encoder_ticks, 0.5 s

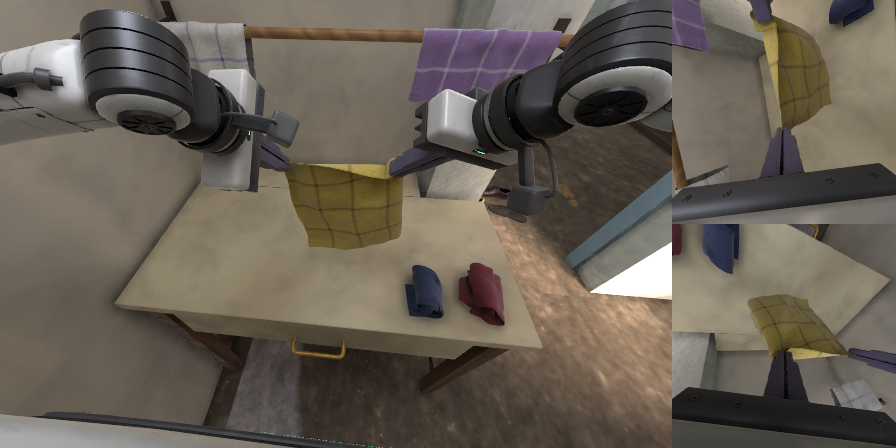R joints 102 47 -88 121 76 -62 73, 504 -63 1104, 53 42 -74, -23 91 35, 2. L joints 97 48 -81 128 62 -85 -12, 504 140 1099, 66 -10 -74, -74 0 -67, 2. Torso joints 392. Base. Head 6 49. Camera 148 8 1358, 66 7 -75, 10 -100 0
3212,2581,1046,3424,2912,1347,2882,2,3149,2592,1123,3508,2753,1086,1916,2,392,0,0,2048,2113,2602

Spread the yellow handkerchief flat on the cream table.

3212,2581,1046,3424,2912,1347,2882,5,3149,2591,1123,3508,2754,1086,1916,0,392,0,0,2048,2113,2602
